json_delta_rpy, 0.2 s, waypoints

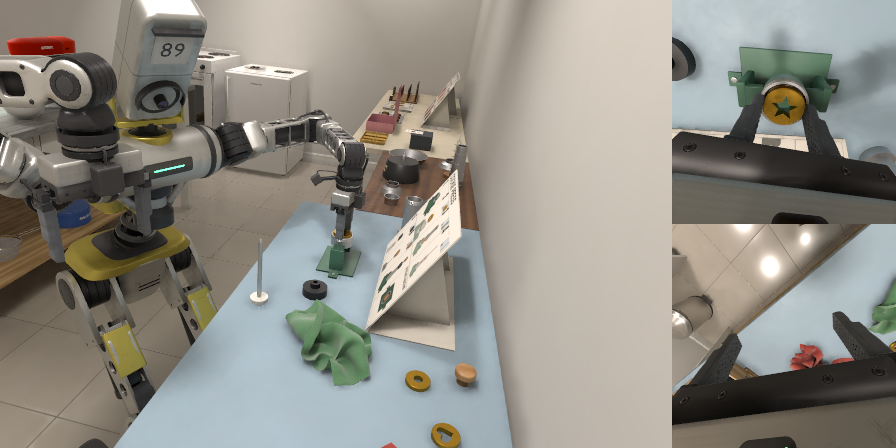R 375 -277 315, 0 0 -100, 0 100 0, 110. L 330 364 96, 0 0 -100, -29 96 0, 47. Base. Camera 955 -539 633, -53 73 -43, 78 62 9

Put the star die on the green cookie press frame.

{"right": {"position": {"x": 0.1, "y": 0.1, "z": 0.1}}, "left": {"position": {"x": -0.1, "y": -0.1, "z": 0.0}, "rotation": {"roll": 0.0, "pitch": -0.1, "yaw": 0.0}, "grip": 0.57}, "base": {"forward": -0.2, "left": 0.0, "turn_left": 0.0}}
